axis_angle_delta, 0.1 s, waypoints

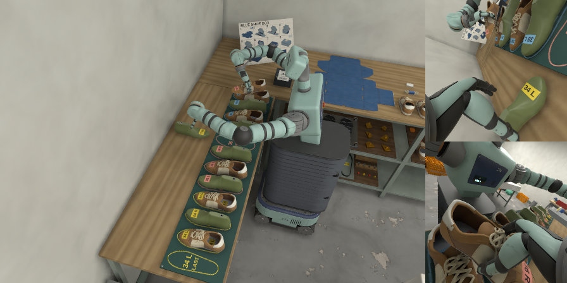R 421 -166 120, -26 -14 -96, -45 89 -1, 64, tips 13 4 105, 18 81 107, 3 79 106. L 637 238 118, 32 1 -95, -3 100 0, 81, tips 13 9 104, 18 -87 104, 4 -87 105. Base. Camera 153 1510 1348, 20 -67 -72, -96 -29 1

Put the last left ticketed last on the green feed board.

right position: -1.9 0.7 -0.1; rotation: 0.03 0.03 -1.00 24.6; gripper: 4.8; thumb: 0.0 0.5 0.0; index: 0.0 -0.2 0.0; middle: 0.0 -0.2 0.0
left position: 2.7 -2.1 0.0; rotation: 0.44 -0.81 0.39 1.1; thumb: 0.0 0.0 0.0; index: 0.0 -0.2 0.0; middle: 0.0 0.0 0.0
base: 0.0 -0.1 0.0
